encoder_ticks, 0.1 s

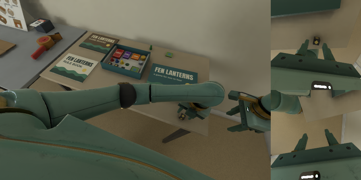R joints 29 44 -21 124 162 164 58, 385 -292 132, 1 -1 -100, 100 1 1, 60. L joints 55 -16 -71 70 84 -124 102, 387 -138 51, 0 0 -100, -26 -97 0, 47. Torso joints 342. Base. Camera 129 25 564, 49 20 -85, 37 -93 0
2379,2549,1809,3456,3886,3916,2704,60,2671,1871,1244,2843,3000,637,3208,47,342,0,0,2048

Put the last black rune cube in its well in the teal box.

2379,2549,1809,3456,3886,3916,2704,60,2663,1867,1240,2826,2980,658,3207,47,342,0,0,2048
